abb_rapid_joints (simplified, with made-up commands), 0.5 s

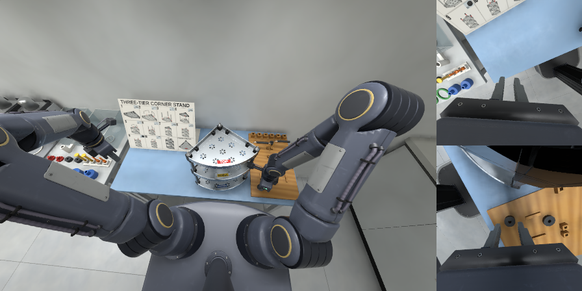R joints -5 39 -8 136 -73 16 -3, 298 -194 63, -1 0 -100, 96 -28 -1, 37. L joints 30 8 -12 107 -17 53 -64, 309 476 231, 0 0 -100, -50 -86 0, 20. Torso joints 524. Base. Camera 43 7 785, 55 4 -84, 8 -100 0
T_ROB_R: MoveAbsJ [-4.7,39.0,-7.9,136.4,-72.9,15.6,-3.2], v10, fine, tool0;
T_ROB_R: g_MoveTo 36.9;
T_ROB_L: MoveAbsJ [29.9,7.5,-12.3,106.9,-16.6,53.0,-63.7], v10, fine, tool0;
T_ROB_L: g_MoveTo 19.6;
Set_torso [523.6];
Set_base [0.0,0.0,0.0];

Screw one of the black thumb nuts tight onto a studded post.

T_ROB_R: MoveAbsJ [-7.7,42.4,-12.2,135.6,-79.3,12.0,3.8], v40, fine, tool0;
T_ROB_L: MoveAbsJ [29.9,7.7,-12.3,106.8,-16.6,53.0,-63.7], v10, fine, tool0;
Set_base [0.0,-0.1,0.0];
